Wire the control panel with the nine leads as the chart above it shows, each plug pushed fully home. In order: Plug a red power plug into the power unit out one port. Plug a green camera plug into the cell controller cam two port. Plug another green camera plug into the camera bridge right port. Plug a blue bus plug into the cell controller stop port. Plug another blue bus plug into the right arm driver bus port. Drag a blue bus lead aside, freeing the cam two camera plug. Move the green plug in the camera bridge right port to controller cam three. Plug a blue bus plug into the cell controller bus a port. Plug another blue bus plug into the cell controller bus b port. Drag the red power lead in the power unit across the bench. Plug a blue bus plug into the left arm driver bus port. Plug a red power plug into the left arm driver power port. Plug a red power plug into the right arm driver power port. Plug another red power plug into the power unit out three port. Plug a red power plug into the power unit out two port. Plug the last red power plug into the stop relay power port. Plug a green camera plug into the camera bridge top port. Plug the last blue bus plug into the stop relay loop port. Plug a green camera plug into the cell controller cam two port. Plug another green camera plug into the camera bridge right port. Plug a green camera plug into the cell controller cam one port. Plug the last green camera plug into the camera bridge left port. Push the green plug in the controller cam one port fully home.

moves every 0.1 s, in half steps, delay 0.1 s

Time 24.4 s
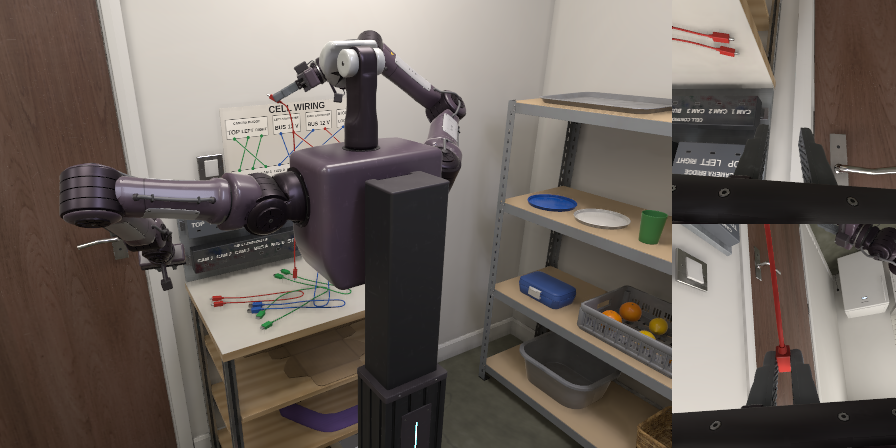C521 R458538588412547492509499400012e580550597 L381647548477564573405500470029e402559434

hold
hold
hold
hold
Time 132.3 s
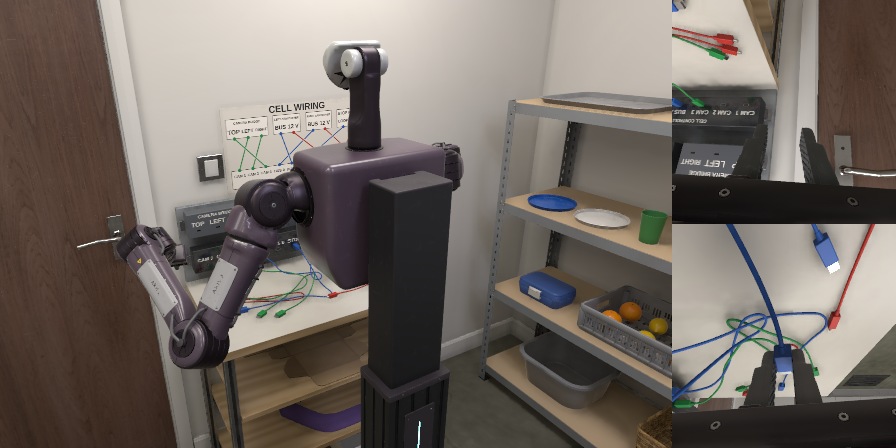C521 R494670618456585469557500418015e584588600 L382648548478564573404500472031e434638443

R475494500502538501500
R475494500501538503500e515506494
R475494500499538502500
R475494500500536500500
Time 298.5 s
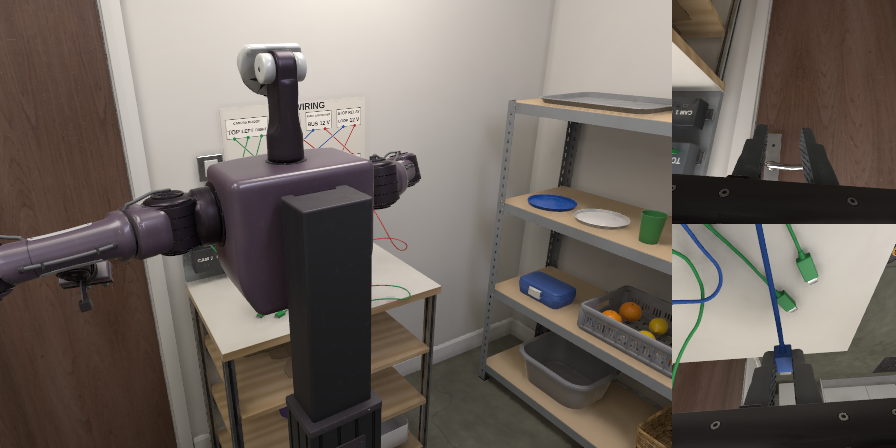C521 R448667571452584477544500410015e553587576 L343647524478565573404501471031e369578402

R572442536500532500500e579470462
R572442536500532500500e572476458
R572442536498534499500e568478453
R572444536498534499500
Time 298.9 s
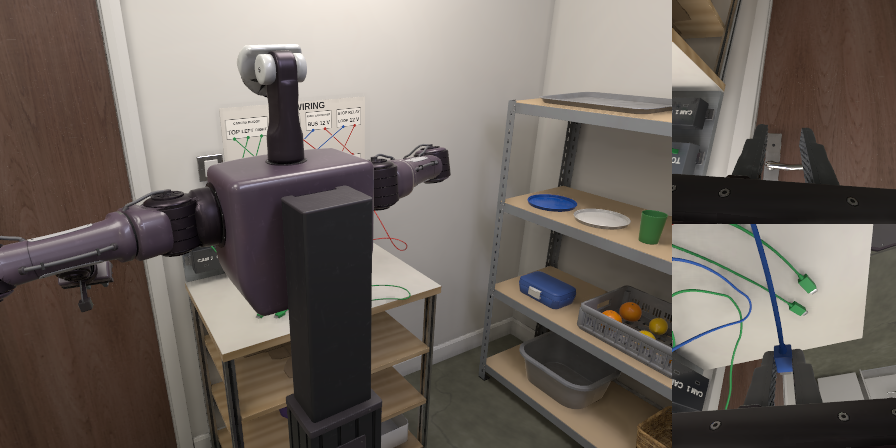C521 R464654579448585489520500402015e571581566 L343647524478565573404501471031e369578402

R569442537500532500500
R570442535500532500500
R572444536500532500500
R569454541500530500500
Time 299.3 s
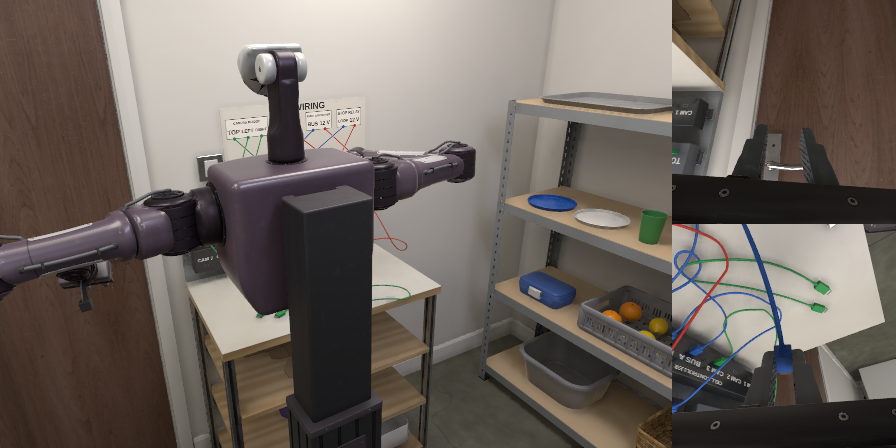C521 R479642588447584503495500400015e583578553 L343647524478565573404500471031e369578402

R566466549500530500500
R562482561498532499500
R558494572500534500500
R554506583501534498500
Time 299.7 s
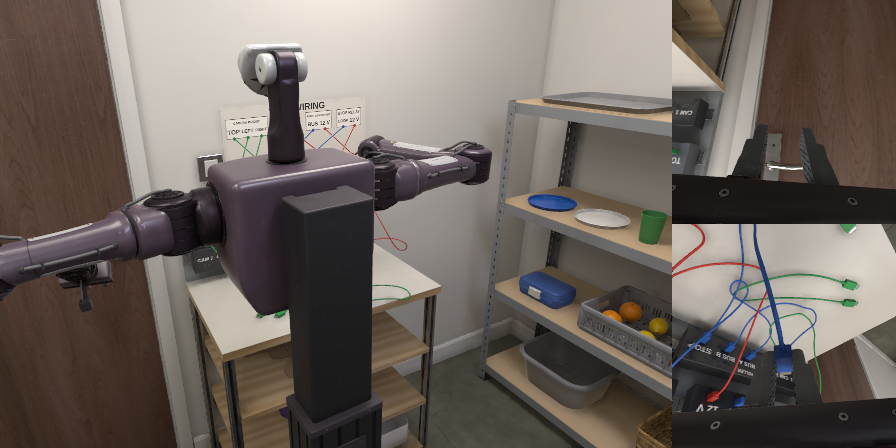C521 R492637601449585515471499404015e588577547 L343647524478565573404500470031e369578402

R550510590501536498500
R549512592500536500500
R551510593500536500500
R551510593501538498500
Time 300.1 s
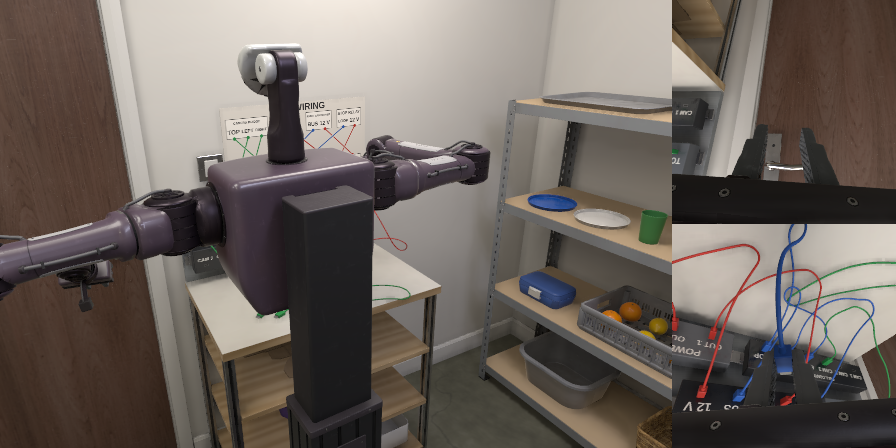C521 R503640622455585527446499416015e586577549 L343647524478565573404500470031e369578402

R549512592501538498500
R549512592501536498500
R548510594500536500500
R544510592502536501500
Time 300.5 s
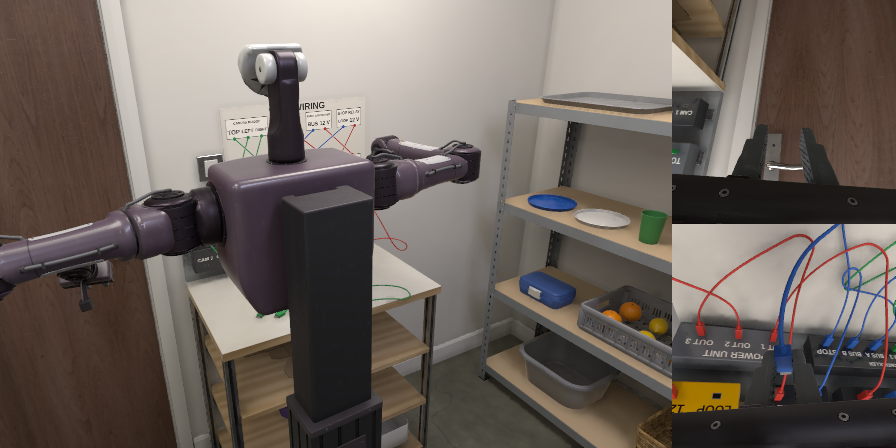C521 R514643643465585538425499434015e581578556 L343647524478565573404500470031e369578402

R539510589503532499500e466500540
R525510581501526498500e456500544
R510508572501520498500e452500544
R493510561
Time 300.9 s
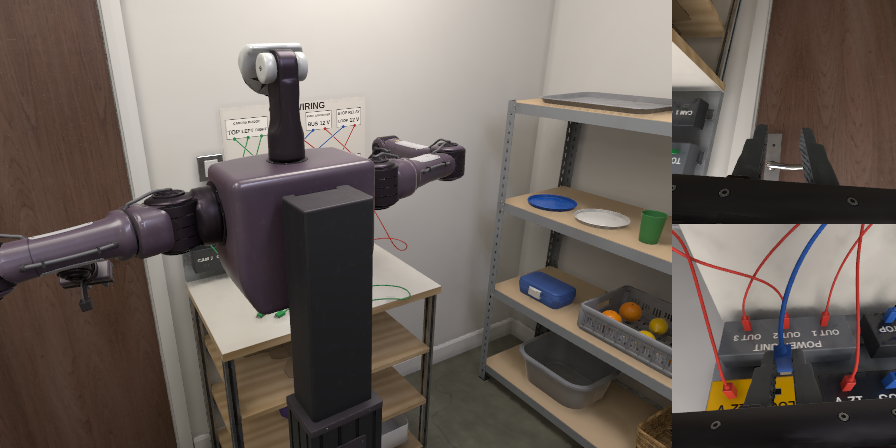C521 R519646662473585545413499450015e572579565 L343647524478565573404500470031e369578402

R482508552503504499500
R481508538
R485506526
R491502511500500500500
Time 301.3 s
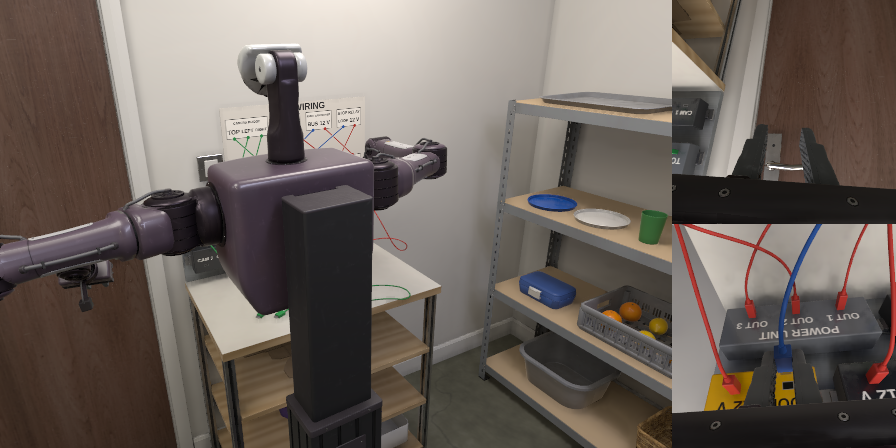C521 R516648671475585546412500452015e564580571 L343647524478565573404500471031e369578402

R497498501
hold
hold
hold
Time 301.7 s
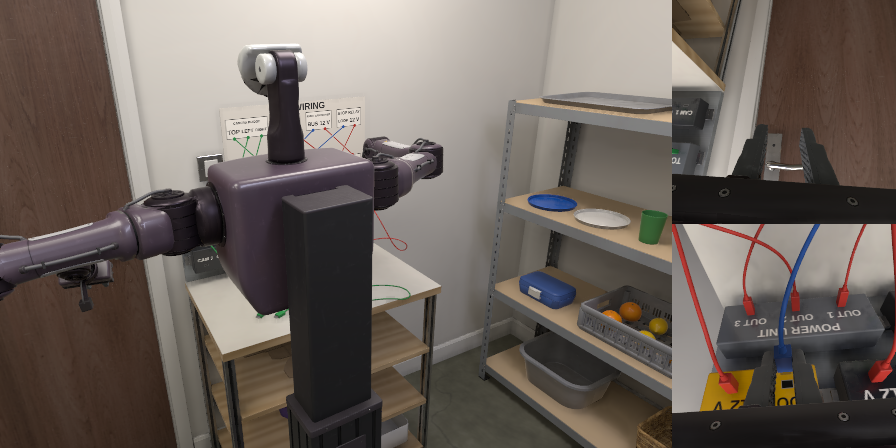C521 R515648672475585546412500452015e563580572 L343647524478565573404500471031e369578402

hold
R499498497
hold
hold
R499498497
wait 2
R496496507
R490494517
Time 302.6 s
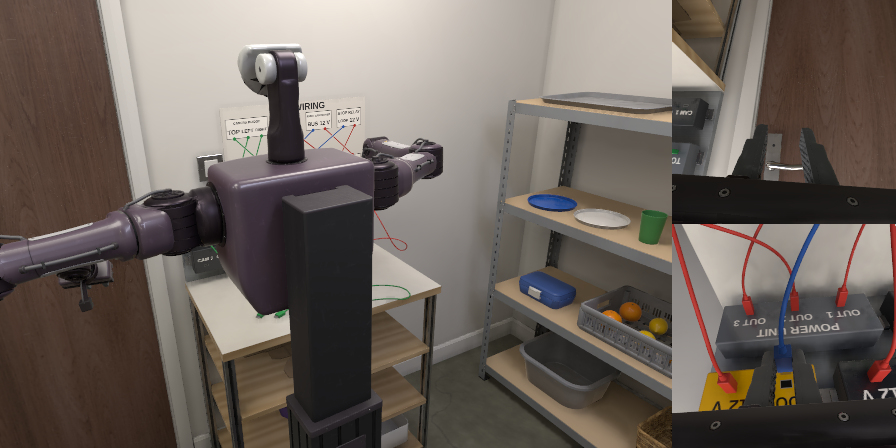C521 R515648672475585546412500452015e562580572 L343647524478565573404500471031e369578402

R487494523498500499500
R489496519
R493496512
R495496509
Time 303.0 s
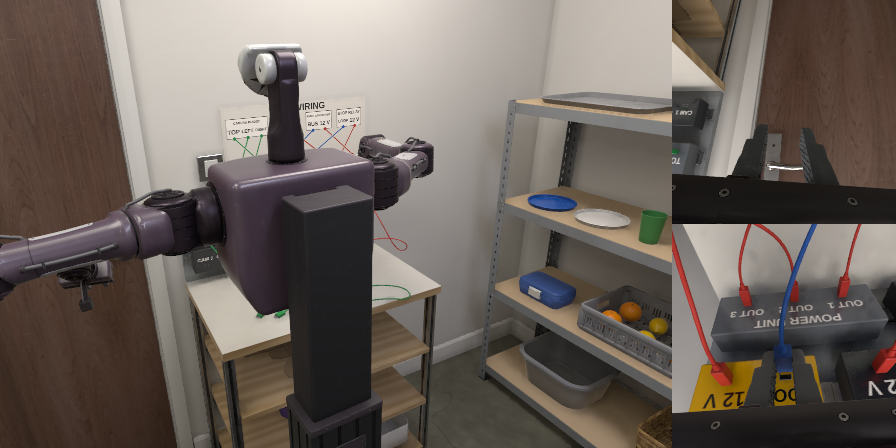C521 R512647677475586545412499452015e555579576 L343647524478565573404500470031e369578402

R495498509
R494498510
R493498512
R491498516
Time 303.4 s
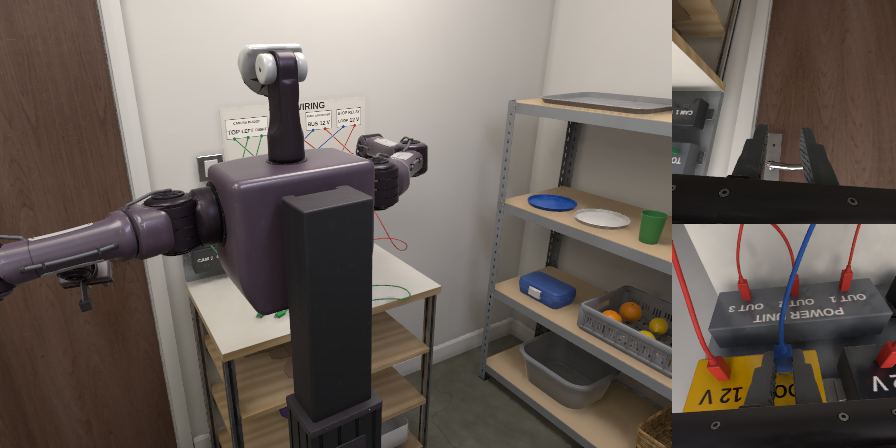C521 R511647679475586545412499452015e551579577 L343647524478565573404500471031e369578402

R488498516
R490498517
hold
hold
